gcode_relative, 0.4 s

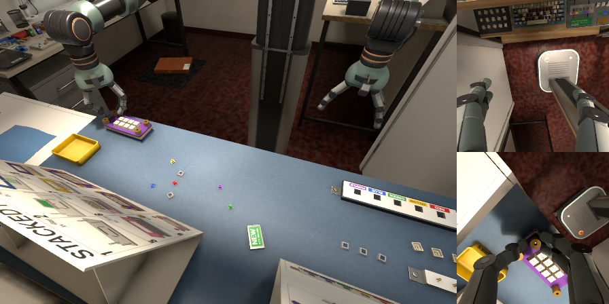R 379 -397 50, 0 0 -100, -78 62 0, 20, tips 0 -18 146, 12 19 146, -12 19 147. L 173 263 62, -1 -1 -100, -13 -99 1, 126, tips 0 75 145, 12 -74 147, -12 -74 147. Base. Camera 757 152 471, -61 -27 -75, -37 93 -3

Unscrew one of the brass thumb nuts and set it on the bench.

T1 G91 G1 X-2.2 Y-0.9 Z4.6 A0.0 B0.0 C-38.2 S20.3
T1 M100 (middle) 0.0 -1.0 -0.2
